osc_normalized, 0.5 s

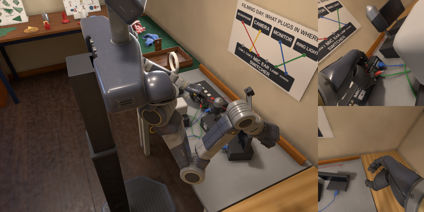R 443 -329 363, 24 35 -90, 82 -57 0, 29, tips 15 25 124, 23 69 126, 6 69 125, -10 40 66, -21 39 60. L 525 204 78, 37 -28 -88, -63 62 -46, 10, tips 17 -29 107, 18 -65 108, 7 -43 74, -10 -40 66, -21 -39 60. Base. Camera -101 -713 1011, 26 70 -67, 93 -36 -1

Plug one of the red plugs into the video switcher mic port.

[0.000, 0.000, 0.000, 0.000, 0.000, 0.000, 0.39, 0.000, 0.000, 0.000, 0.000, 0.000, 0.000, 0.000, 0.000, 0.000, 0.000, 0.000, 0.000, 0.000, 0.000, 0.000, -0.002, 0.006, -0.110, -0.013, -0.019, -0.036, 0.78, 0.000, 0.000, 0.000, 0.000, 0.000, 0.000, 0.000, 0.000, 0.000, 0.000, 0.000, 0.000, 0.000, 0.000, 0.000, 0.000, 0.000, 0.000]
